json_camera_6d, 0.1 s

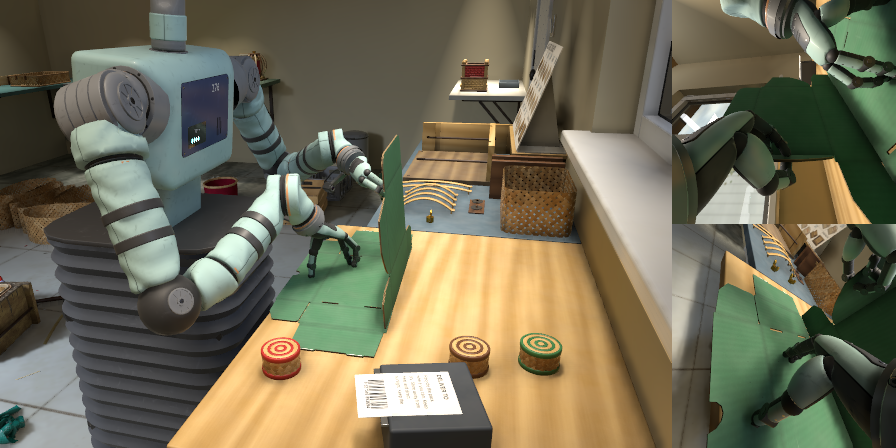R -8 87 1093, 4 93 37, 86 -22 46, 81, tips 13 -7 103, 18 86 105, 4 86 105. L 110 -54 1110, 77 64 -9, 9 3 100, 0, tips 9 -26 91, 18 -35 87, 6 -39 52. Base. Camera 1279, -2 -94 -35
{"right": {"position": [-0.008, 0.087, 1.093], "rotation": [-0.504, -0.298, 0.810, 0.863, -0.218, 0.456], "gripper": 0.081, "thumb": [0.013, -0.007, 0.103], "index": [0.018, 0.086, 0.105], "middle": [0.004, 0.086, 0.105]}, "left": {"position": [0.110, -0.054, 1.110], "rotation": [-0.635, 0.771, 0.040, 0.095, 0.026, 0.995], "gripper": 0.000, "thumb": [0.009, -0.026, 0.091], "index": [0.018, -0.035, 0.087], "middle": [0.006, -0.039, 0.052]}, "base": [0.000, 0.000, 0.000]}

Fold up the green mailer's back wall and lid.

{"right": {"position": [-0.008, 0.093, 1.095], "rotation": [-0.506, -0.299, 0.809, 0.862, -0.214, 0.460], "gripper": 0.065, "thumb": [0.012, -0.002, 0.104], "index": [0.018, 0.085, 0.105], "middle": [0.005, 0.081, 0.106]}, "left": {"position": [0.085, -0.049, 1.120], "rotation": [-0.578, 0.816, 0.033, 0.090, 0.023, 0.996], "gripper": 0.000, "thumb": [0.016, -0.040, 0.082], "index": [0.019, -0.028, 0.083], "middle": [0.005, -0.038, 0.053]}, "base": [0.000, 0.000, 0.000]}
